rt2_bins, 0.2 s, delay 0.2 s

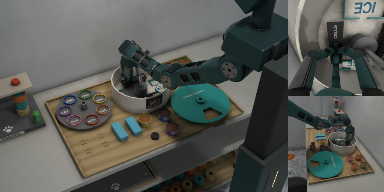R 665 14 65, 1 -5 -100, -73 68 -4, 11, tips 0 -14 152, 13 7 152, -11 7 152. Base. Camera -566 960 1333, 57 -48 -67, -64 -77 0

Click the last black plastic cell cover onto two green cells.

0 128 128 123 128 128 128 255 128 129 127 128 128 127 129 128 127 128 128 128
